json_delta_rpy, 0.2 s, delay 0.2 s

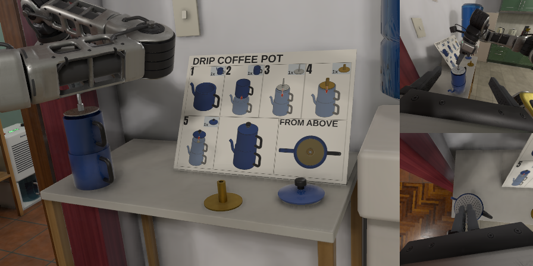R 447 -144 241, 40 4 -91, 10 -100 0, 6. L 394 66 331, 6 -97 -24, -99 -1 -17, 110. Camera -447 -728 418, 91 30 -30, 28 -95 -11

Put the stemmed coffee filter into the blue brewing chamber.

{"right": {"position": {"x": 0.0, "y": 0.0, "z": -11.3}, "grip": 0.00}}
